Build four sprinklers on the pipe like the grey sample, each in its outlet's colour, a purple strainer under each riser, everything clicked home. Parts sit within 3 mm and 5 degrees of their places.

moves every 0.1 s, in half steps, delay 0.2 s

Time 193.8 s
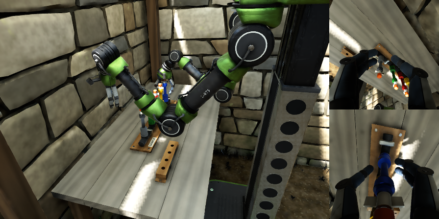C529 R494638554499600500600501497047t500467645i512532646m488532647e578627519 L438602453500600500461500592030t500524645i512477646m488477646e503608422

hold
R504532499
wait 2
R504498499
R504466499
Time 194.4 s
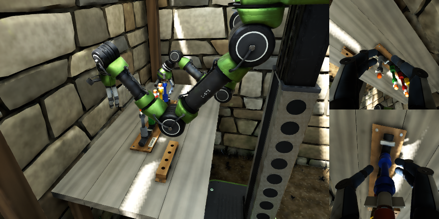C529 R494639554498600500600502497047t500467645i512532646m488532647e578627519 L438602453500600500461500592030t500524645i512477646m488477646e503608422

R504436499
R504412499
R505396497
R504392499
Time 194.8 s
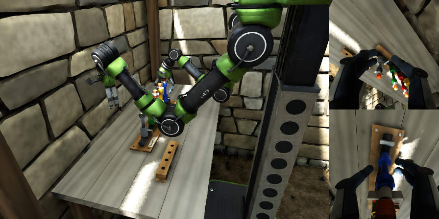C529 R494635554500600499600500497047t500467645i512532646m488532647e575627521 L437602453500600500461500592030t500524645i512477646m488477646e503608422

R503416509500498500500
R504448527500496500500
R505484561500488500500
R510504592500480500500
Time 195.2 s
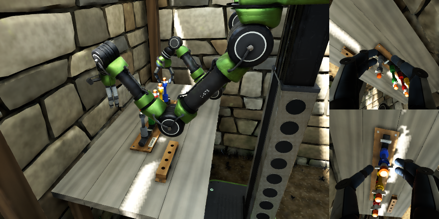C529 R494618554499600500600501497047t500467645i512532646m488532647e565624526 L438602453500600500461500592030t500524645i512477646m488477646e503608422

R514510616500476500500
R517510626500478500500
R521502623500484500500
R522496611500490500500 L503500499
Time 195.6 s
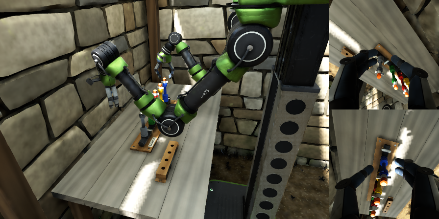C529 R495617567500600500600500506047t500467645i512532646m488532647e563622533 L438602453500600500461500592030t500524645i512477646m488477646e503608422

R524492592
R524490573502498501500
R521494551
R516502528
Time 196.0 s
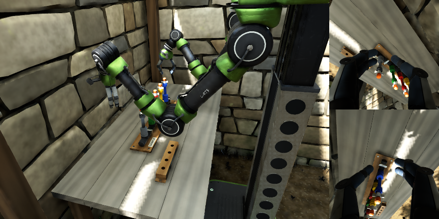C529 R498617587500600499599500514047t500467645i512532646m488532647e561618543 L438602453500600500461500592030t500524645i512477646m488477646e503608422

R508504513
hold
hold
hold
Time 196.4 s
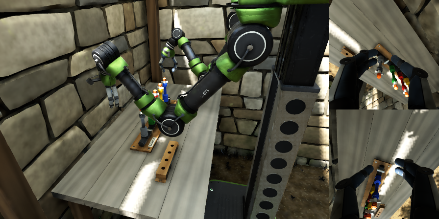C529 R501617594500600500599500514047t500467645i512532646m488532647e562617547 L438602453500600500461500592030t500524645i512477646m488477646e503608422

hold
hold
hold
R501498496
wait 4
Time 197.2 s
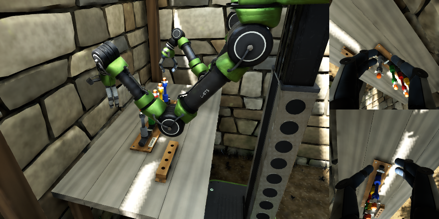C529 R501617594500600500599500514047t500467645i512532646m488532647e562617546 L438602453500600500461500592030t500524645i512477646m488477646e503608422

R503498499
hold
hold
hold
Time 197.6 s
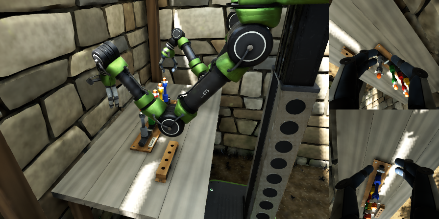C529 R501617594500600500599500514047t500467645i512532646m488532647e562617546 L438602453500600500461500592030t500524645i512477646m488477646e503608422

hold
hold
hold
hold
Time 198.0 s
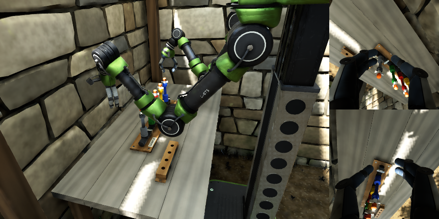C529 R501617594500600500599500514047t500467645i512532646m488532647e562617546 L438602453500600500461500592030t500524645i512477646m488477646e503608422

done
